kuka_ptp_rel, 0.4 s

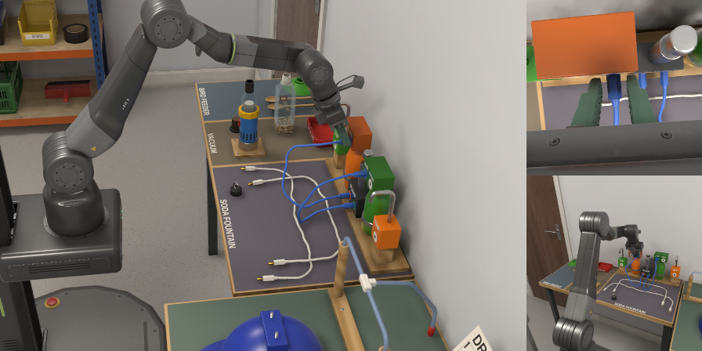R joints -6 43 60 -3 51 8, 757 2 194, 43 0 -90, 0 -100 0, 25. Torso joints 356. Base. Camera 269 -1474 1209, 15 79 -60, 99 -16 3

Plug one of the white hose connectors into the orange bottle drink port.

PTP_REL {A1 -1.11, A2 -5.65, A3 1.58, A4 -2.66, A5 0.08, A6 -12.98}
